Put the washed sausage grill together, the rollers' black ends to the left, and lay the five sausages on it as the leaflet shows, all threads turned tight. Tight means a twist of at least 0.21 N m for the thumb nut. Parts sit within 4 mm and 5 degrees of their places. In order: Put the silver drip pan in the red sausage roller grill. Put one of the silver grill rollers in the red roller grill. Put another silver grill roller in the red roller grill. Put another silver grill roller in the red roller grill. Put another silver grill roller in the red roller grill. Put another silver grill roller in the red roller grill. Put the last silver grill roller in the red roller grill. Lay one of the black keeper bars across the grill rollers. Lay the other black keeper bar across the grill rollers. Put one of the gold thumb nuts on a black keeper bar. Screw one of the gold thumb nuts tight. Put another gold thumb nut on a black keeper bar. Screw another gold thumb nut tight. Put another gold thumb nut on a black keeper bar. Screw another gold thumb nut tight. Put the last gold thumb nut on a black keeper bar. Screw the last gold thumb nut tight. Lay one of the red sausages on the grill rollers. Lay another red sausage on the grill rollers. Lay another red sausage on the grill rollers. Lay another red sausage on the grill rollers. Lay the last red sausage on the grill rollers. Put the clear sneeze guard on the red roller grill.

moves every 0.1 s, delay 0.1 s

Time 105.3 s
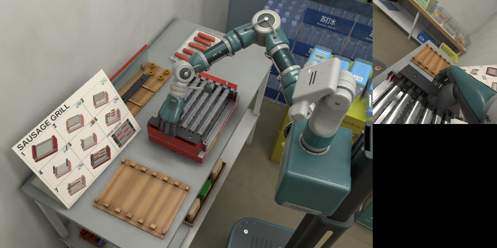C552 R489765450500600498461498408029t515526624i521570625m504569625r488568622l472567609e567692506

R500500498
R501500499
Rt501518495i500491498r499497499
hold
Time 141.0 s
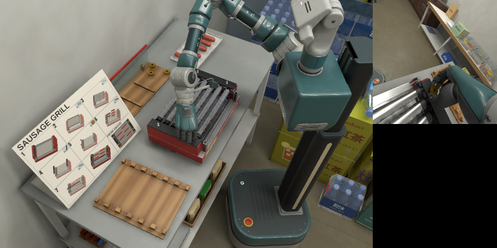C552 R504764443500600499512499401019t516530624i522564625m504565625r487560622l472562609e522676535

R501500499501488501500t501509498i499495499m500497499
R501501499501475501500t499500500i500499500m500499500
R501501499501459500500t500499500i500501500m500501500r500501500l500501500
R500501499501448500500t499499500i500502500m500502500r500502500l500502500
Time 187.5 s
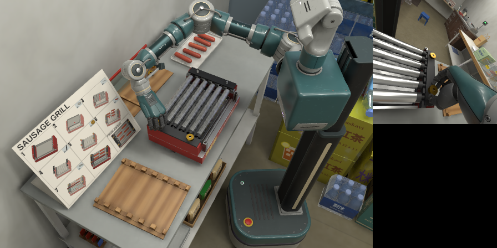C552 R474764459500600500578500438024t516528624i521568625m503566624r487562622l472565609e511700525

R502500499500441500500t499493500i500505500m500506500r500509500l500510500
R502500498501441500500t499492500i500503500r500509500
R501500498501441500500t500494500m501504501r500508500l500507500
R501499499501440500500t500498500
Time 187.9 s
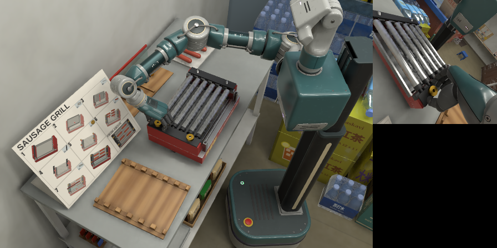C552 R474764459500600499600500504036t515521624i521572625m503571624r487571622l472574609e508701510

R501499499501440500500r500501500e501489473
R501499499501441501500
R501499499501441501500
R501499499501441501500
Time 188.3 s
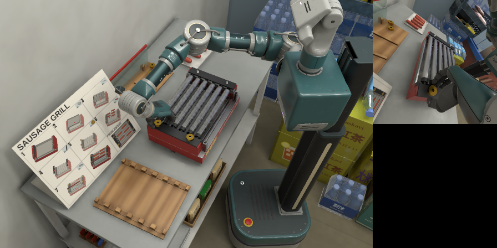C552 R474764459500600499565500576037t515520624i521572625m504573625r487573622l472575609e507698500

R501499499501441501500
R501499500501441500500
R501500500501441500500e507478521
R500500499500441500500
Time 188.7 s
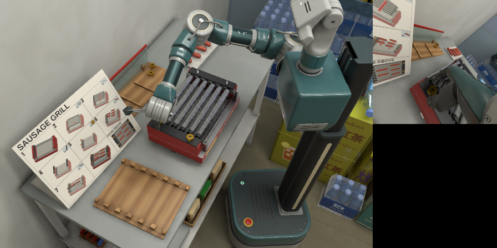C552 R474764459500600500488500599037t515520624i521572625m504573625r487573622l472575609e509690503

R501499499500442500500
R501499499500442500500
R501499499500442500500
R501500499500441500500
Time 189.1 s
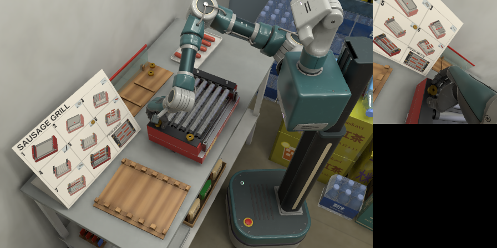C552 R474764459501600500413500550037t515520624i521572625m504573625r487573622l472575609e514683521

R501500500500441500500e518500551
R501500500500442500500
R500499500499447500500
R500499499499452500500e516501530
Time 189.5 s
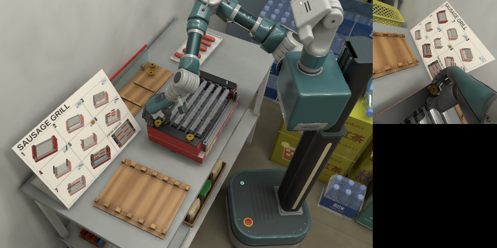C552 R474764459501600501404501473037t515520624i521572625m504573625r487573622l472575609e521683539

R500500499499457500500t500505500i500495500m500495500r500494500l500494500e513495518
R500499499499464500500t500510500i500489500m500489500r500489500l500489500
R499499500499474500500t500511500i500489500m500489500r500489500l500489500
R498498500499487500500t500509501i500494500m500494500r500494500l500495500
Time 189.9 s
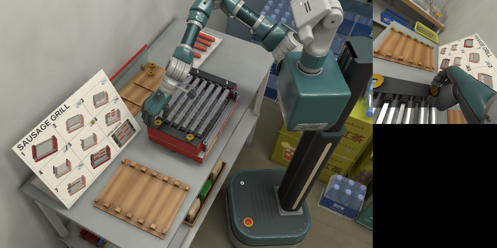C552 R474764459500600501427501431024t515527624i521566626m504566626r487566622l472568609e524682544

R500500500500501500500t500501500i500498499m500500499r500496500l500496500
R501500500500516499500t500509497i500494498m500499498e497506500
R501501500500530499500t501516493i500490496m500497497e494512499
R500500500500542500500t501516494i499489496m500495498
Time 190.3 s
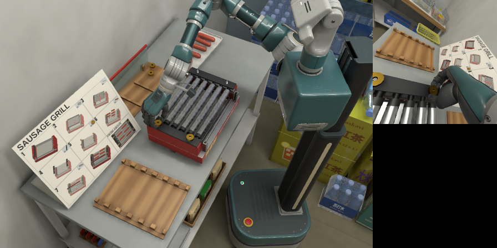C552 R474764459501600500423501436021t515529624i521565626m504565625r487560622l472562609e524683545

R500499499500549501500t502518494i499486496m500492498r500498500l501498500
R500499499500555501500t501517495r500497500l501497500
R500499499500558500500
R501499500501560500500l500499500
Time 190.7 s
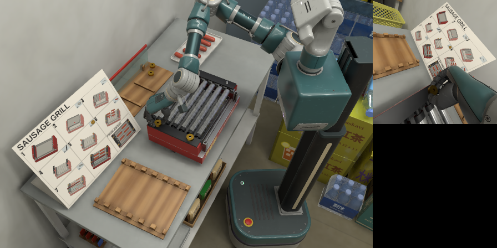C552 R474764459500600499400500500019t515529624i522564626m504563625r487558622l473560609e519685537

R501499500501560500500e483500448
R502499500501560500500
R502499500501559500500
R502499500500559500500
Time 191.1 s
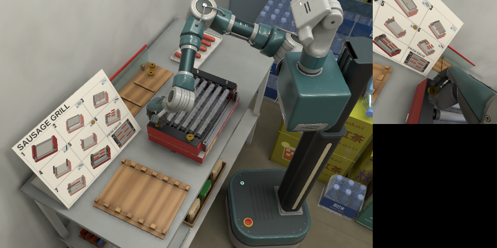C552 R473764459500600500441500580019t515529624i522563626m504563625r487557622l473559609e511687513

R502499500500559500500
R503499500500559500500e494512467
R503499500500559499500e497508473
R502499500500559500500t502519494i499488496m500495498
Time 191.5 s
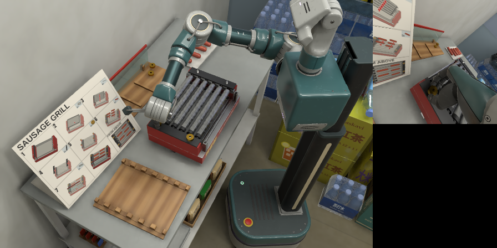C552 R473764459500600500509500600019t515529624i522563626m504563625r487557622l473559609e509691504

R502499500500559500500
R502499500500559500500
R502499500500559500500
R502499500500559500500
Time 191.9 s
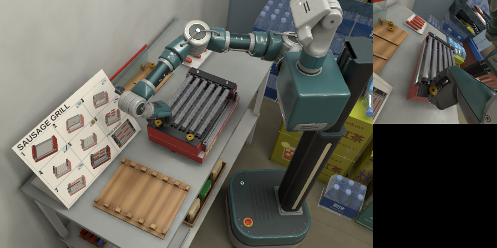C552 R474764459500600500579500561019t515529624i522563626m503562625r487557622l473559609e508697499

R502499500499559500500
R502499500499559501500e502504537
R502499500500559501500
R501499500500559501500
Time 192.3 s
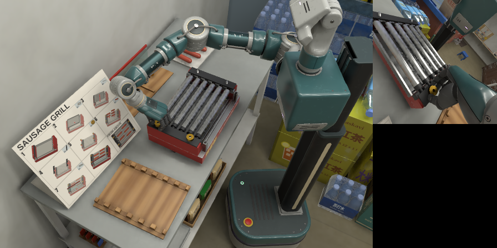C552 R474764459500600501599500484019t514529624i522563625m503562625r487557622l473559609e508701509

R501499500499560501500
R501499500499560501500
R501499500499557501500
R500499500499547501500
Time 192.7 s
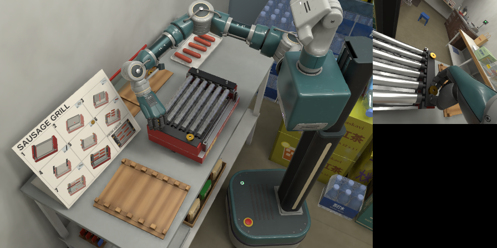C552 R474764459501600501556500417019t513529624i522563625m503563625r487557622l473559609e513699530

R500499500499534501500t505519494i498488496
R500499500499519501500
hold
hold
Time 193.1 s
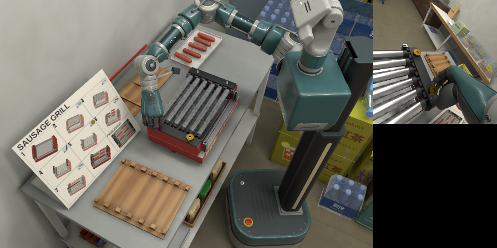C552 R474764459502600500517500401019t514530624i521564626m503563625r487557622l473559609e519695541

Rt504515496i499488497m501495499
hold
R501499499500493501500t501507498i499494498m501498499
R501499499500482501500t499500500i500499500m500500499
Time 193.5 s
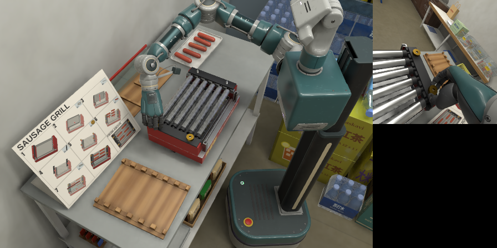C552 R474764459501600500518500402019t516530624i521565626m504564626r487557622l473559609e519695541

R501500499501466501500t499499500i500500499m500501500r500501500l500501500
R501500499501452500500t499498500i500501500m500501500r500502500l500502500
R502500499501443500500t499498500i500501500m500502500r500503500l500503500
R502500499500441500500t499497500i500503500m500503500r500504500l500504500
